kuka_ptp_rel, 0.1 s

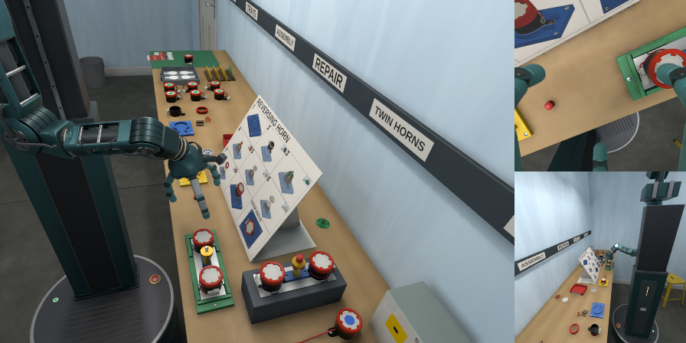R joints -66 -3 105 37 -70 115, 168 363 101, 7 21 -97, 58 -80 -13, 129, tips 0 -72 153, 63 37 153, -63 37 153. Torso joints 822. Base. Camera 811 277 685, -74 29 -60, 30 95 8

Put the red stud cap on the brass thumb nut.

PTP_REL {A1 -3.87, A2 1.28, A3 -1.67, A4 -1.50, A5 -0.96, A6 2.98}
GRIP(113.8)
SET_thumb({thumb_x 0.0, thumb_y 1.5, thumb_z 0.3})
SET_index({index_x -2.8, index_y -1.6, index_z 0.3})
SET_middle({middle_x 2.8, middle_y -1.6, middle_z 0.3})
